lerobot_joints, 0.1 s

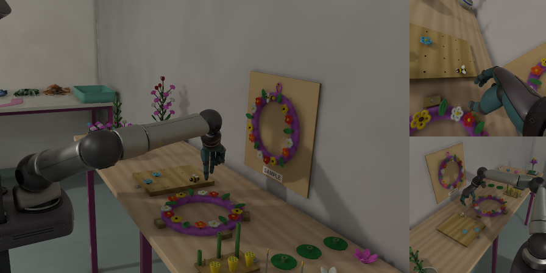R joints 69 66 89 76 -41 67 -46, 583 -156 85, 0 0 -100, 65 76 0, 45, tips 15 17 125, 24 77 126, 6 77 125, -10 40 66, -21 40 59. Torso joints 467. Base. Camera -92 -1206 557, 51 82 -26, 85 -52 3
{"j1.pos": 69.1, "j2.pos": 65.8, "j3.pos": 88.8, "j4.pos": 76.3, "j5.pos": -40.8, "j6.pos": 67.3, "j7.pos": -45.7, "grip.pos": 47, "thumb_x.pos": 15.2, "thumb_y.pos": 16.7, "thumb_z.pos": 124.8, "index_x.pos": 23.6, "index_y.pos": 76.9, "index_z.pos": 125.7, "middle_x.pos": 6.4, "middle_y.pos": 77.3, "middle_z.pos": 125.1, "ring_x.pos": -9.8, "ring_y.pos": 40.3, "ring_z.pos": 66.3, "little_x.pos": -21.4, "little_y.pos": 39.6, "little_z.pos": 59.1, "t1.pos": 467.3, "forward.pos": 0.0, "left.pos": 0.0, "turn_left.pos": 0.0}

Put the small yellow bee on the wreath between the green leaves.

{"j1.pos": 61.8, "j2.pos": 69.5, "j3.pos": 91.2, "j4.pos": 71.1, "j5.pos": -39.6, "j6.pos": 77.9, "j7.pos": -59.3, "grip.pos": 48, "thumb_x.pos": 15.3, "thumb_y.pos": 16.9, "thumb_z.pos": 124.7, "index_x.pos": 23.5, "index_y.pos": 76.9, "index_z.pos": 125.7, "middle_x.pos": 6.3, "middle_y.pos": 76.7, "middle_z.pos": 125.0, "ring_x.pos": -9.8, "ring_y.pos": 40.4, "ring_z.pos": 66.4, "little_x.pos": -21.2, "little_y.pos": 39.6, "little_z.pos": 58.9, "t1.pos": 466.9, "forward.pos": -0.2, "left.pos": 0.1, "turn_left.pos": 0.0}
